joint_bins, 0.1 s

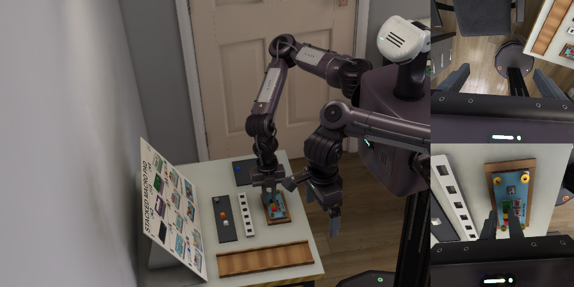R joints 79 72 -108 119 -58 -11 55, 358 -257 54, 4 17 -99, -97 22 0, 18. L joints 161 35 -130 112 -81 52 151, 403 192 443, 0 0 -100, 0 -100 0, 110. Torso joints 774. Base. Camera 877 1077 1532, -20 -74 -65, -94 33 -9

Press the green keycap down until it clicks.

127 127 128 127 129 128 128 42 128 128 128 128 128 128 128 255 128 128 128 128
